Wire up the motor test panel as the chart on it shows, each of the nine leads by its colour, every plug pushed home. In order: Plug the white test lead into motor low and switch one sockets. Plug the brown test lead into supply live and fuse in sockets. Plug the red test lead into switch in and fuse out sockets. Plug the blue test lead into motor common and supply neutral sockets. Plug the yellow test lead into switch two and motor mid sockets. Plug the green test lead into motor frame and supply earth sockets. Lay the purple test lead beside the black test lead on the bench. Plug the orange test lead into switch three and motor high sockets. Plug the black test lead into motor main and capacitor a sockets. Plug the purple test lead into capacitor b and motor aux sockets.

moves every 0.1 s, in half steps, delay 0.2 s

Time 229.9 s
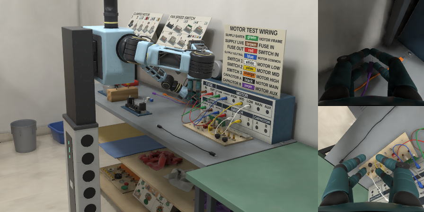C515 R540604676500600500522501598020t518482631i519518631m481518631r481482631e537554599 L562644808586551499498500400000t518504630i519491630m481488630r481513630e459567793

R435528598502596499500 L405478432502504516500
R435528598502598499500e519530610 L404476435504504518500m500503499
R437528595502598499500 L408482433503504520500
R438530595502596499500 L410488428503508520500
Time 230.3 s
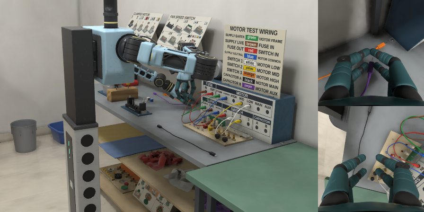C515 R530608692500600499568501574020t518482631i519518631m481518631r481482631e542559614 L547643797581558497497499400000t518504630i519491630m481488630r481513630e436575798

R445526584502586499500 L413494423502514523500
R454520568502568499500 L415496418502520523500
R468514546502548499500 L420498414503530525500e476460515
L426500408504542524500
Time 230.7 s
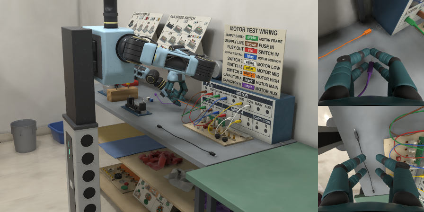C515 R521613707500600499595501530020t518482631i519518631m481518631r481482631e543564633 L533641786574567495493501400000t518504630i519491630m481488630r481513630e423575799

L436500404506558521500
L442500400504572518500
L452500396503582514500
R499498498502500499500 L459502392502588510500
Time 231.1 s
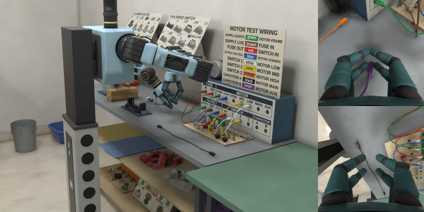C515 R518614711500600499599500515020t518482631i519518631m481518631r481482631e542566640 L521641772562576481469502405000t518504630i519491630m481488630r481513630e419569801

L466504389503592508500
L476504385502594506500
R499500498 L483506387501592504500
L485508388499590503500
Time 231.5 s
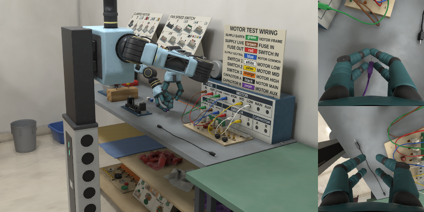C515 R518614712500600500599500515020t518482631i519518631m481518631r481482631e542566639 L514641754542580457428501431000t518504630i519491630m481488630r481513630e423568802

L488512402496578501500
L491520422494562500500
L494526449496540499500
L496528472
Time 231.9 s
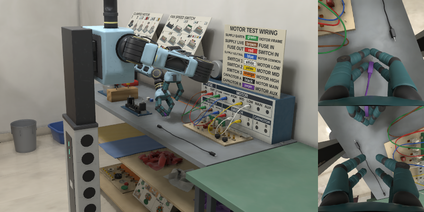C515 R518614712500600500599500515020t518482631i519518631m481518631r481482631e542566639 L511643737517580442404500473000t518504630i519491630m481488630r481513630e434574799

L496524489e516508492
L496514495500502500500
L497506499
hold
